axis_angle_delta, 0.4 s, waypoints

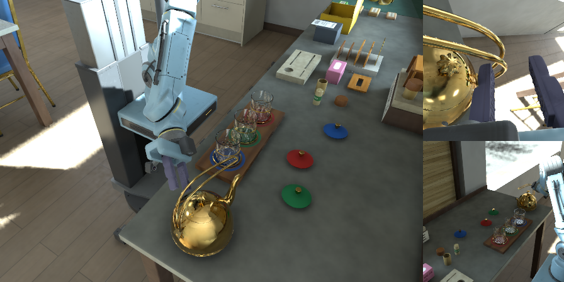R 474 -427 177, 70 -61 -36, -20 -65 73, 32. Camera 721 -728 660, -38 63 -68, 85 52 1

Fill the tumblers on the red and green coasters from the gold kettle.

position: 2.5 -2.3 -0.9; rotation: -0.01 -0.07 -1.00 0.6
